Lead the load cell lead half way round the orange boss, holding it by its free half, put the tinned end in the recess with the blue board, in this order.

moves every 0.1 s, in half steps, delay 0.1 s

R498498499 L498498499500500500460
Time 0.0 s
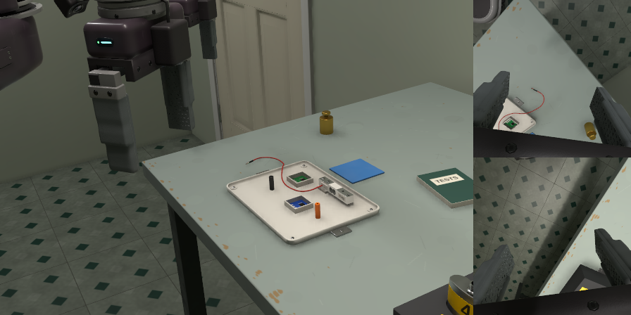C525 R474558386500600500543500590094e423455379 L472578523500600500542501591094e447460497

L509506492500494500460
L526516483500484500460
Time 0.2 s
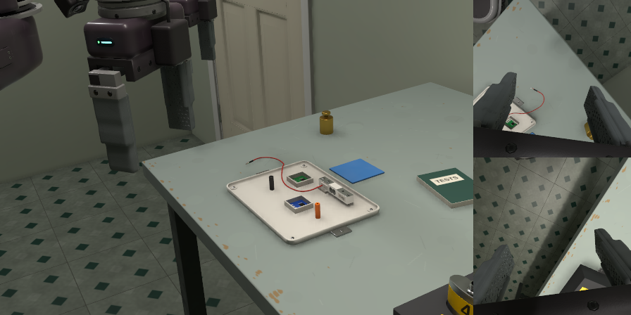C525 R474558386500600500543500590094e423455379 L473579522500600499541501591054e448461496

L545534473500474500474
L563550464501464498500
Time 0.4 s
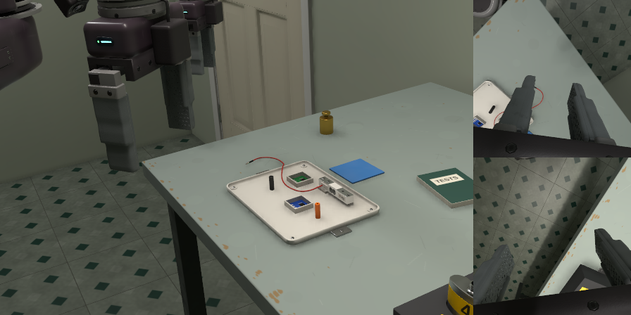C525 R474558386500600500543500590094e423455379 L477582520499600500532501595028e452464496

L570566460501458498500
L568576461500458497500
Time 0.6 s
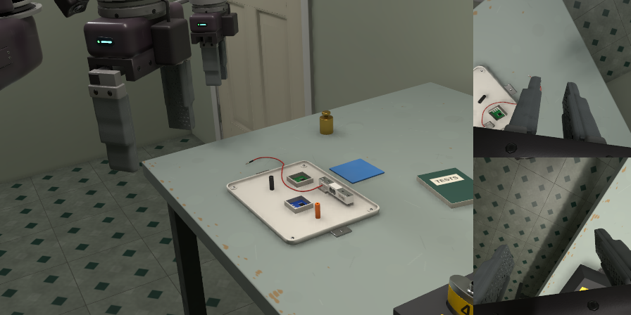C525 R475558386500600500543500590094e423455379 L484589515499600500518500598028e458470495

L561584466500460497500
R496498499 L552588471500464497500
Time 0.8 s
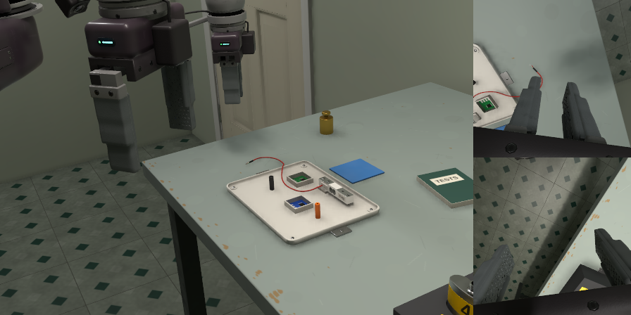C525 R475558386500600500543500590094e423455379 L491598512499600500503500600028e465478494

L538580478500472497500
L526564483500480497500
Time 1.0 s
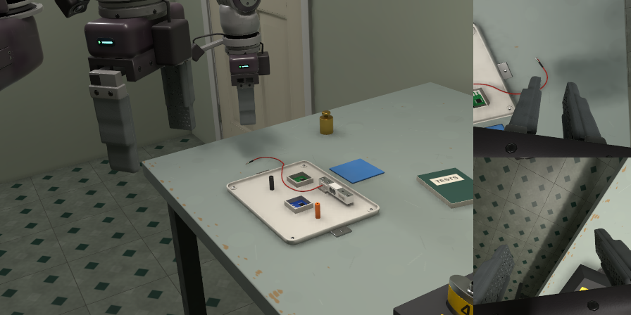C525 R475558386500600500543500590094e423455379 L496607509499600500492500600028e469487493

L514540491500488497500
hold
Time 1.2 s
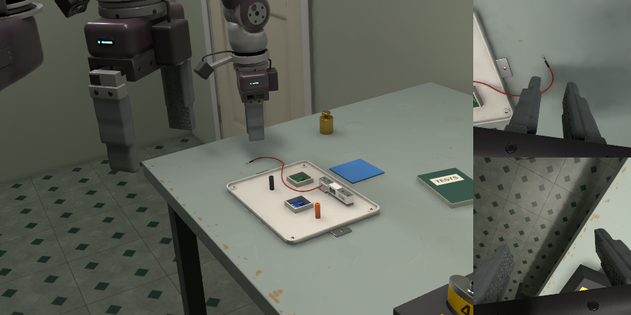C525 R475558386500600500543500590094e423454379 L497612508499600500487500599028e471491493

L498500499501498498500
hold
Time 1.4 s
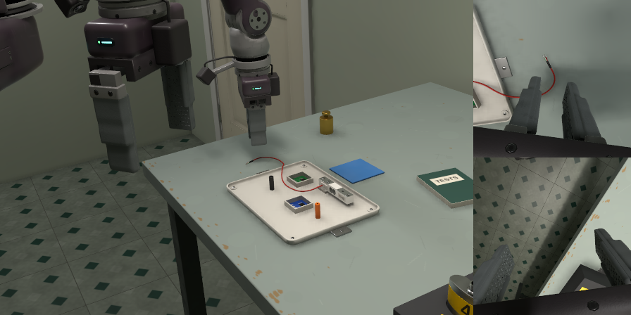C525 R474558386500600500543500590094e423454379 L497612508500600500487500599028e471492493

hold
hold
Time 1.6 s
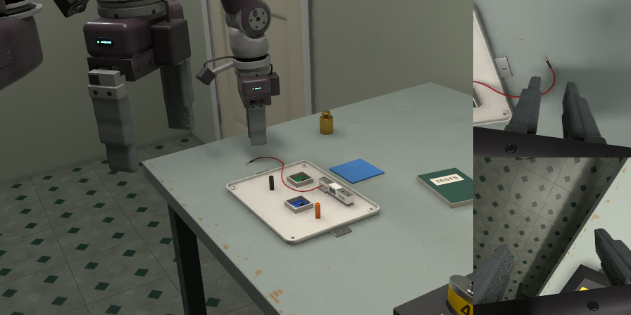C525 R475558386500600500543500590094e423455379 L498612508500600500486500599028e471492493

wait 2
L496496499
hold
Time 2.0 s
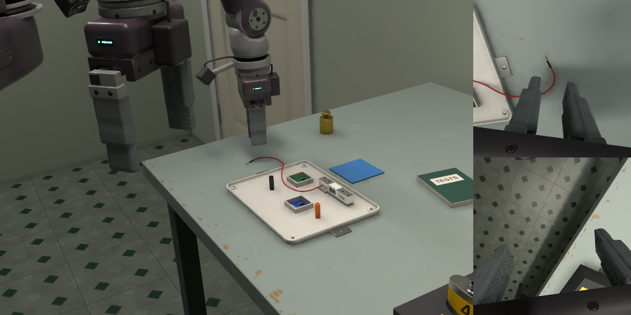C525 R475558386500600500543500590094e423455379 L497612508500600500487500599028e471491493

L497496500
hold
hold
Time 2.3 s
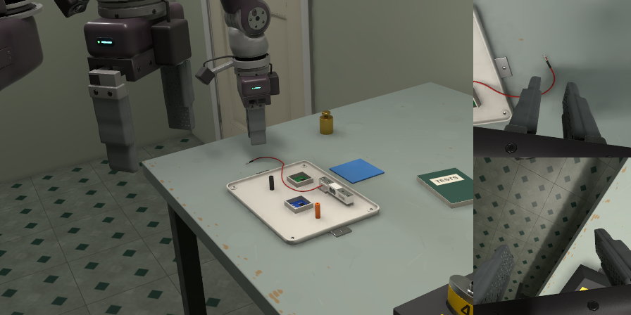C525 R474558386500600500543500590094e423455379 L497612508500600500487500599028e471491493

L503512500
L507528501500502500500
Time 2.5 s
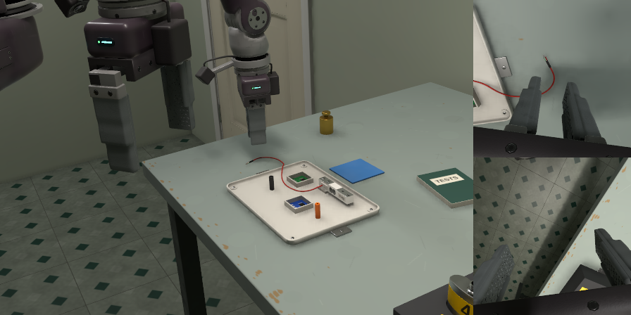C525 R474558386500600500543500590094e423455379 L498613508500600500486500599028e471492493

L509538502
L506538502
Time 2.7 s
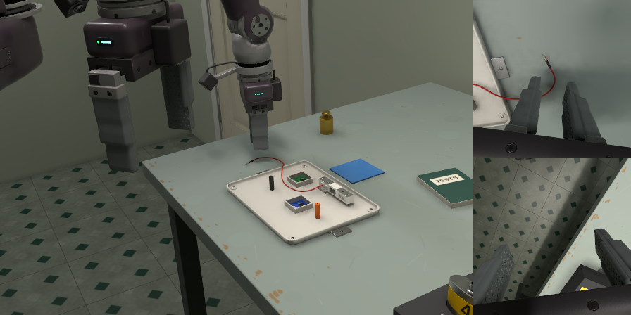C525 R474558386500600500543500590094e423455379 L499617509499600500487500599028e473497493

L502530501
L498520499
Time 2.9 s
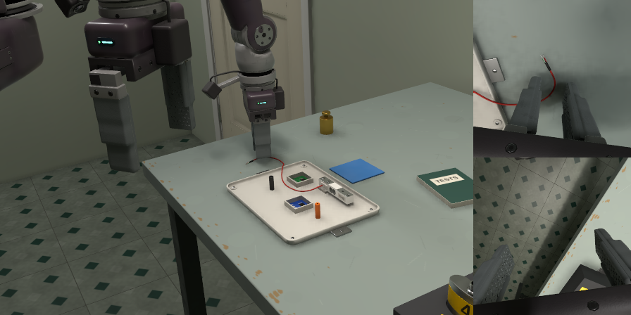C525 R475558386500600500543500590094e423455379 L499621509499600500487500599028e473500493

L498508499
hold
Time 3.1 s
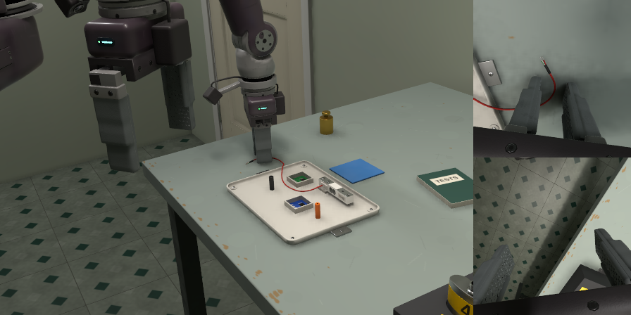C525 R474558386500600500543500590094e423454379 L499622509499600500487500599028e473502493

hold
hold
L497498500501500498472
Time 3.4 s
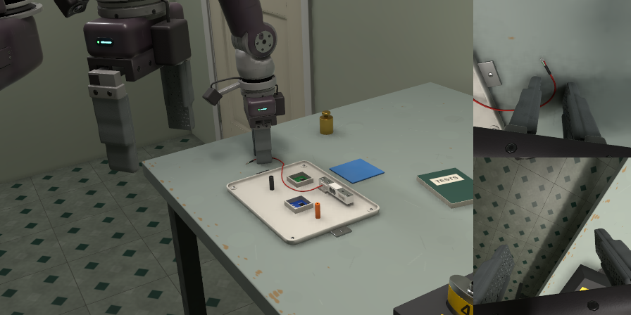C525 R474558386500600500543500590094e423455379 L499622509500600500487500599028e473502493

hold
hold
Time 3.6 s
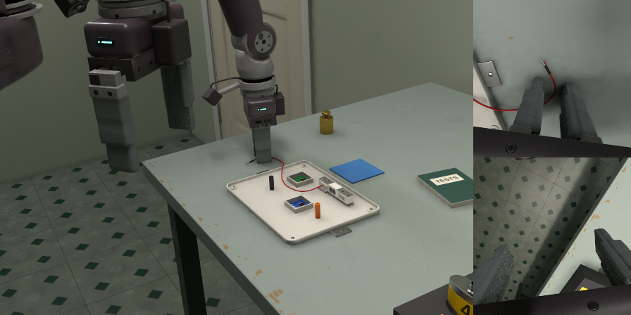C525 R475558386500600500543500590094e423455379 L499622509500600500487500599000e473501493

hold
hold
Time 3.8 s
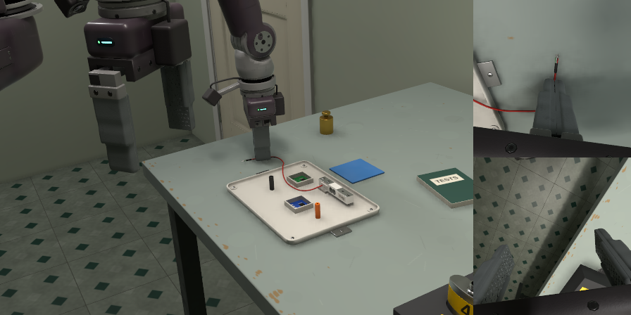C525 R475558386500600500543500590094e423455379 L499622509500600500487500599000e473501493

hold
hold
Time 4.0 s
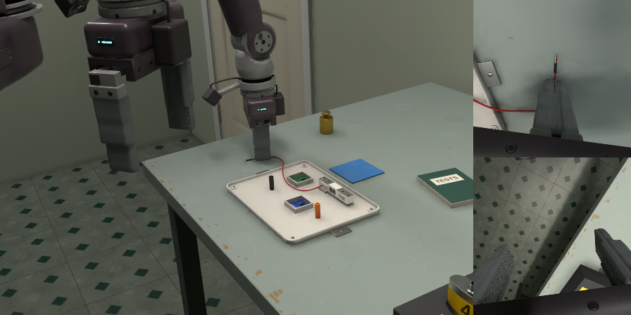C525 R475558386500600500543500590094e423455379 L499622509500600500487500599000e473501493

L498476499
L497452497
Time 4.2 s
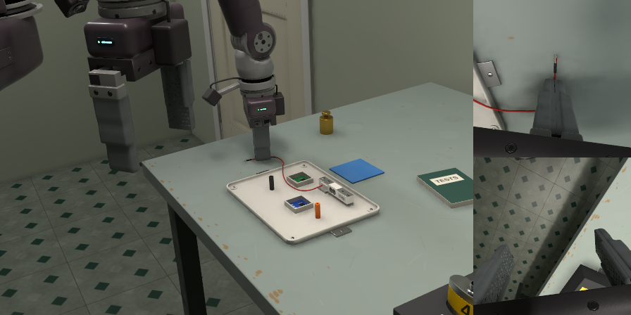C525 R475558386500600500543500590094e423455379 L499621509500600500487500599000e473500493

L498424496498494499500
L498408490498486499500
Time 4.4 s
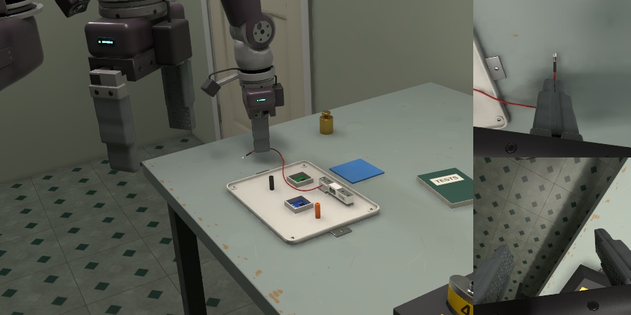C525 R475558386500600500543500590094e423455379 L499614508500600500486500599000e472493493

L500400479499480502500
L500402466499476502500
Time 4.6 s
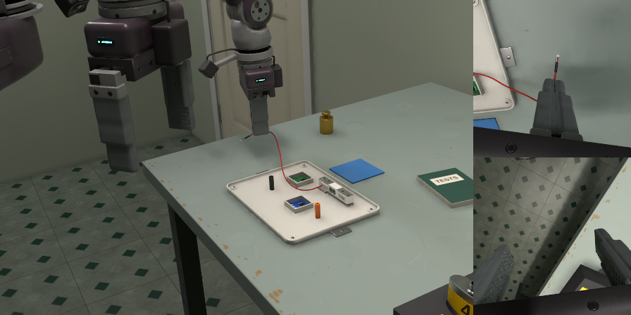C525 R474558386500600500543500590094e423455379 L499604507501600500479500598000e470484490

L504406456499476502500
L506412447499478502500
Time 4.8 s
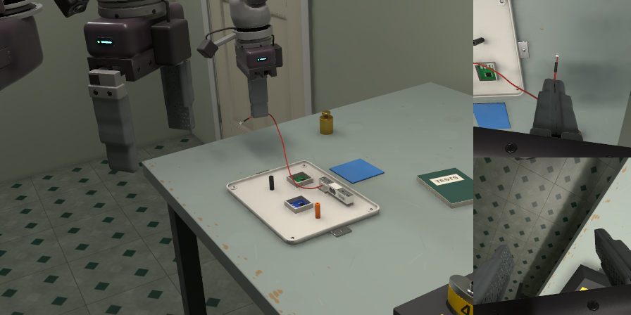C525 R474558386500600500543500590094e423455379 L500594502500600500471500596000e468476486

L508428446499484502500
L506446450499488502500
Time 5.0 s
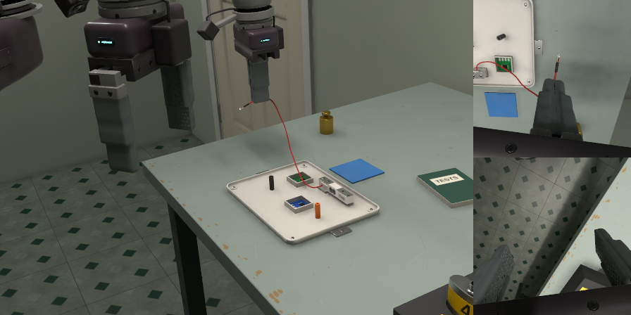C525 R474558386500600500543500590094e423455379 L501586497500600500465500594000e466469482

L504470469
L501488487498496499500
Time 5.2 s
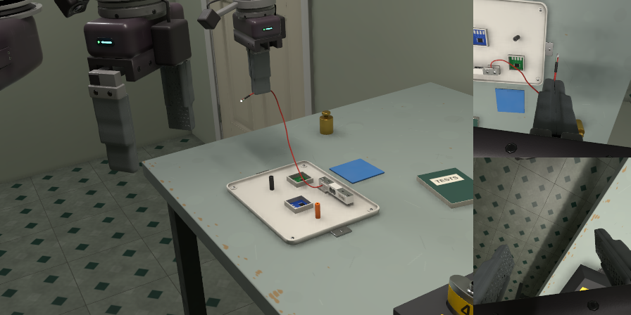C525 R474558386500600500543500590094e423455379 L501583493500600500462500593000e466466479

hold
hold
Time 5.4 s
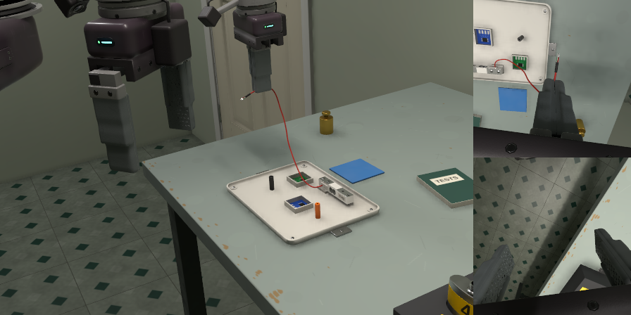C525 R475558386500600500543500590094e423455379 L501583493500600500461500592000e465466479

hold
hold
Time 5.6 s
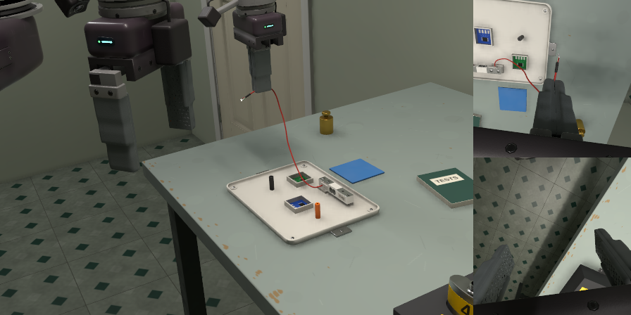C525 R475558386500600500543500590094e423455379 L501583493500600500461501592000e465466479

hold
hold
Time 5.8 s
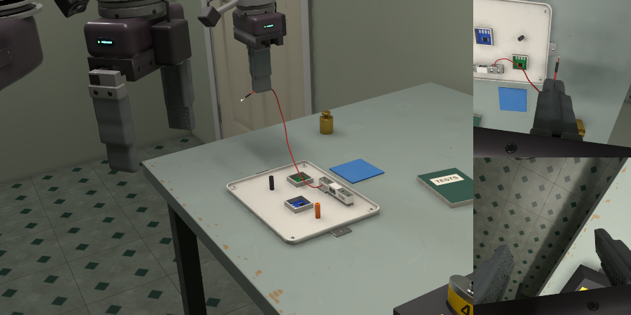C525 R474558386500600500543500590094e423455379 L501583493500600500461501592000e465466479

hold
L491492474500498500500
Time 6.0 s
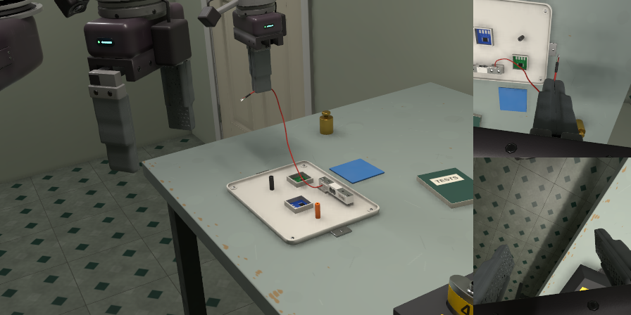C525 R475558386500600500543500590094e423455379 L501583493500600499461501592000e465466479

L486486443500494500500
L485482413500490500500
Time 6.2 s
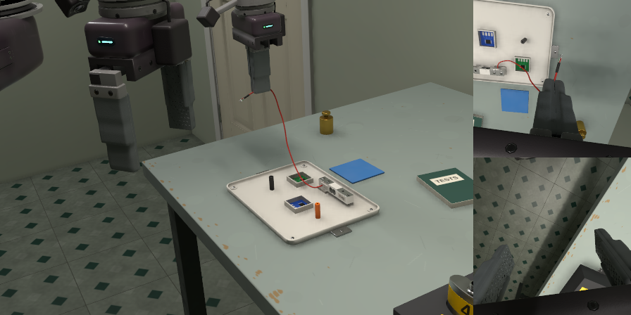C525 R475558386500600500543500590094e423455379 L500582488500600500460500591000e465464476

L489482397500488500500
L501486389500486500500
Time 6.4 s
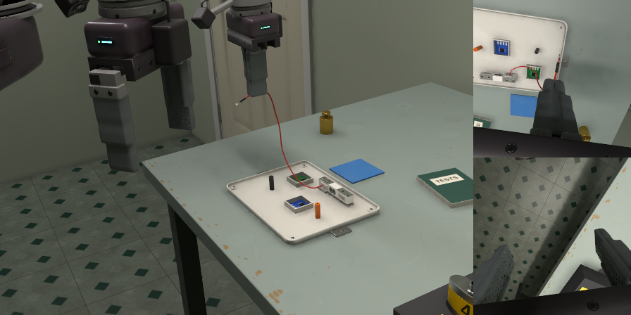C525 R474558386500600500543500590094e423455379 L499580477500600500456500590000e464462469

L514490390499486502500
L537494400497484500500
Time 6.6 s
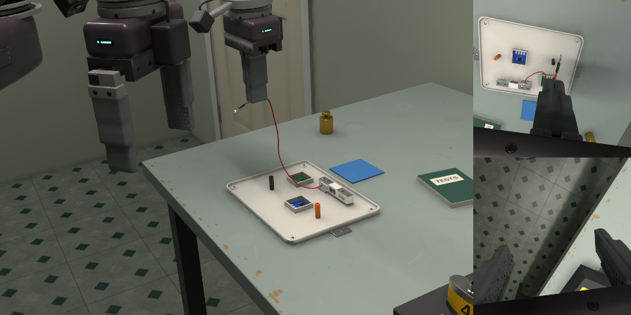C525 R474558386500600500543500590094e423455379 L500579466500600501451499587000e464461462

L560500409497484500500
L578508422498486499500
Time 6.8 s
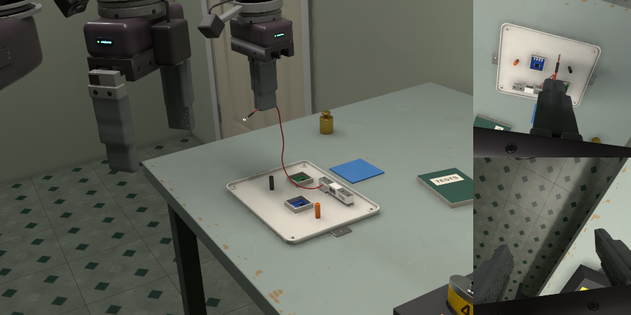C525 R474558386500600500543500590094e423455379 L506579457500600500446499584000e467463457

L586516432498488499500
L588522436498488499500
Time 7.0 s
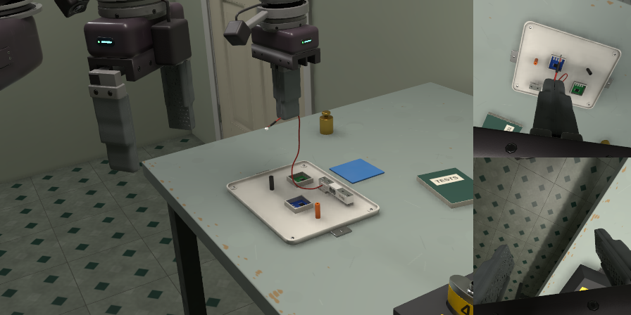C525 R475558386500600500543500590094e423455379 L515581449499600501442499582000e472468452

L585532439498488499500
L568554443498484499500
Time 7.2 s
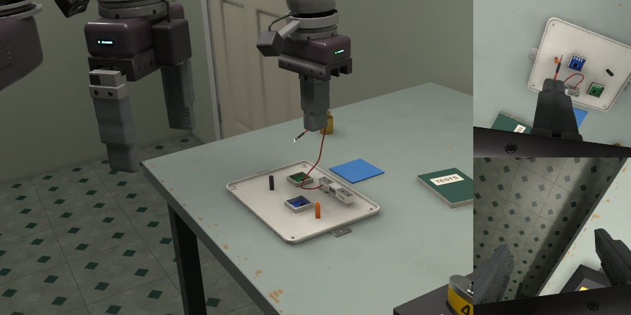C525 R475558386500600500543500590094e423454379 L524584443499600501439499579000e477475449

L549576450498482499500
L522592456498484496500
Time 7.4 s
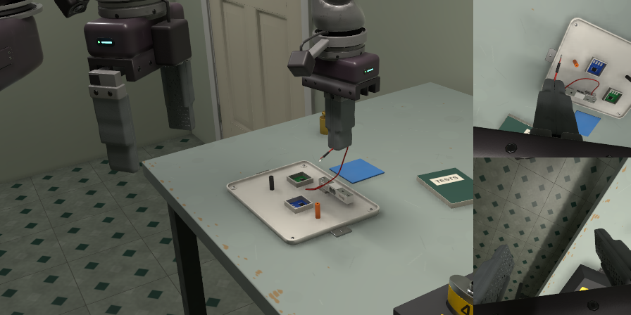C525 R475558386500600500543500590094e423454379 L529592438498600500434498575000e481485445

L496596459498490496500
L460586460
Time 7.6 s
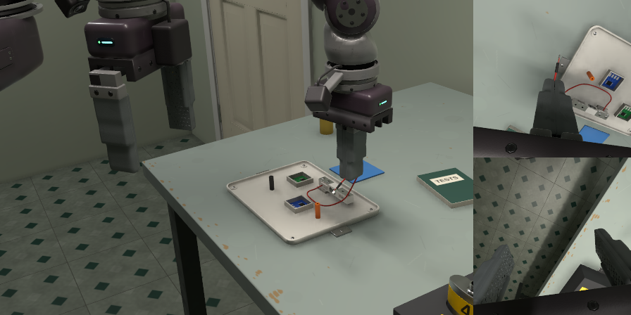C525 R475558386500600500543500590094e423454379 L529602434499600500431499572000e483493443

L432570462
L409548471500506497500
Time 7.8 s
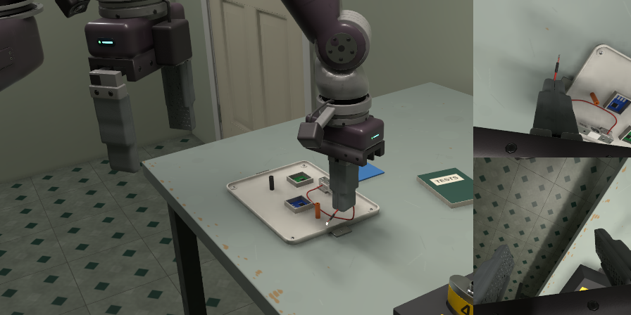C525 R475558386500600500543500590094e423454379 L523610430499600500430499572000e482496440

L396530486498512499500
L396514516498518499500
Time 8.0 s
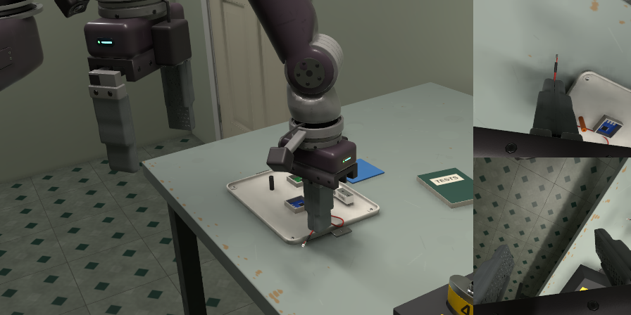C525 R474558386500600500543500590094e423454379 L512614428500600500433500574000e479495438

L404504546500520500500
L417498571502516501500
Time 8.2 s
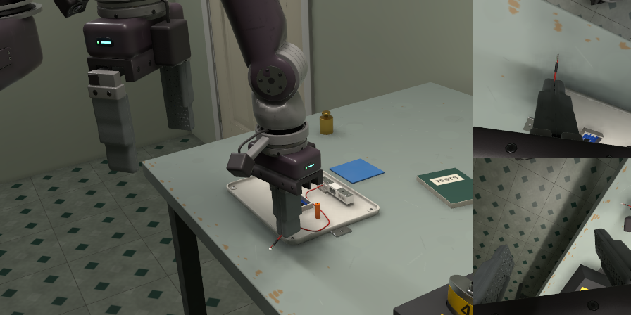C525 R474558386500600500543500590094e423455379 L502614433501600500439500579000e477491439

L435496587502508501500
L467490599504502498500
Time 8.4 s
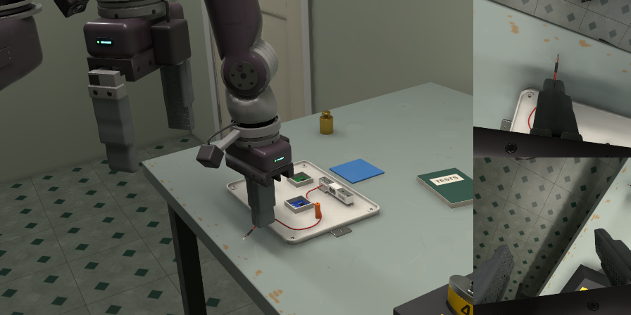C525 R474558386500600500543500590094e423455379 L495614442500600500442500581000e476489445

L497486604510498495500
L532488600518484489500
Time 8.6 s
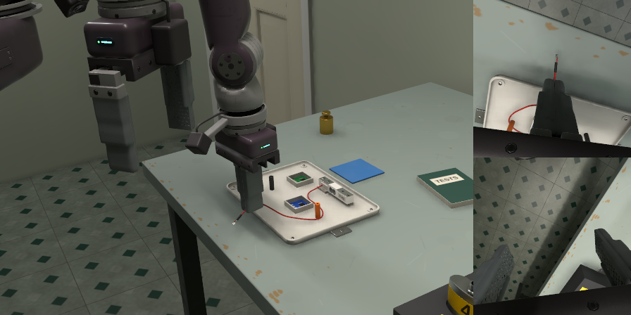C525 R475558386500600500543500590094e423455379 L495613452502600502441500581000e476487452

L560492589526468483500
L581494565531456477500
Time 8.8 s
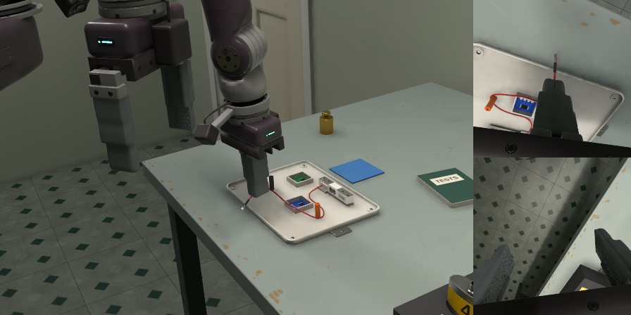C525 R475558386500600500543500590094e423455379 L501613461507599510433497575000e471490456

L588496542531454471500
L575504518522464474500
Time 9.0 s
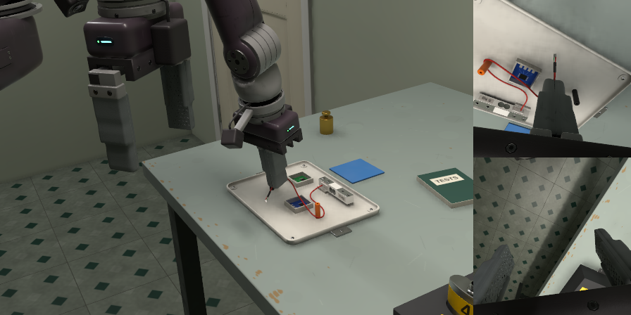C525 R474558386500600500543500590094e423455379 L510613466514597521422497562000e468496455

L551510502514478483500
L525508498507490492500
